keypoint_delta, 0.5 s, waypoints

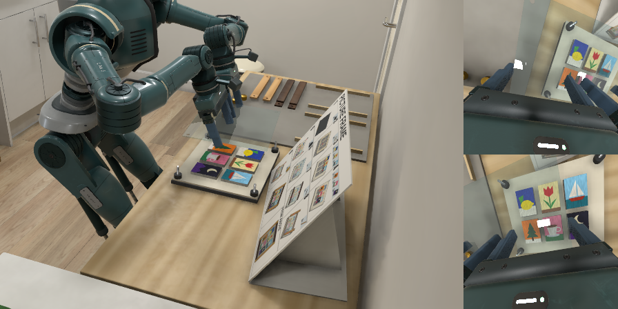R 21 603 1153, 36 93 1, -24 11 -96, 103. L 54 607 1302, 31 93 -20, -21 -14 -97, 102. Base. Camera 1504, 4 51 86, 100 -7 0

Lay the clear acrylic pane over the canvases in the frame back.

R500498505500496502505501511 L496500493498501503500501493 B498483491
